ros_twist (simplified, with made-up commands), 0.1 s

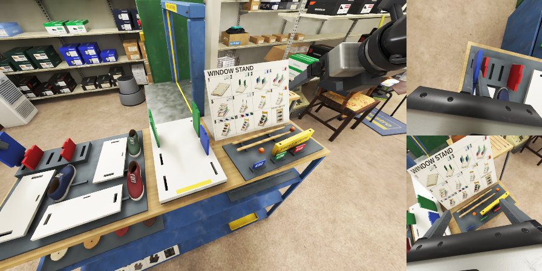R 467 -279 1181, 68 0 -73, 0 -100 0, 110. L 431 659 991, 31 11 -94, 34 -94 0, 7. Base. Camera 122 1 1338, 72 0 -69, 1 -100 0

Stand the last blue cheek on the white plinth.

right_twist: {linear: {x: 0.000, y: 0.000, z: 0.000}, angular: {x: 0.00, y: 0.00, z: 0.00}}
right_gripper: {position: 0.110}
left_twist: {linear: {x: -0.012, y: -0.051, z: 0.193}, angular: {x: 0.00, y: -0.04, z: 0.00}}
left_gripper: {position: 0.000}
cmd_vel: {linear: {x: 0.000, y: 0.000}, angular: {z: 0.00}}
